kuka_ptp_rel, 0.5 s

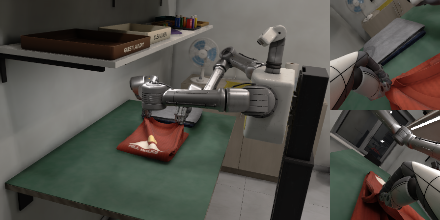R joints 78 72 -110 132 48 11 17, 466 -75 96, 4 50 -86, 7 86 50, 0, tips 19 50 132, 21 62 137, 6 55 134, -11 52 131. L joints 82 31 -75 85 100 -51 -22, 668 -77 93, 0 0 -100, -6 100 0, 0, tips 19 -52 131, 25 -60 136, 5 -59 136, -11 -54 131. Torso joints 661. Base. Camera -1 1450 720, 33 -88 -33, -93 -37 6

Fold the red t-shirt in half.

R: PTP_REL {A1 -0.38, A2 -0.21, A3 0.54, A4 -0.01, A5 0.15, A6 -0.35, A7 -0.10}
R: GRIP(0.5)
L: PTP_REL {A1 -0.08, A2 0.04, A3 0.02, A4 -0.02, A5 -0.01, A6 -0.03, A7 -0.09}
L: SET_ring({ring_x 0.0, ring_y 1.0, ring_z 0.0})
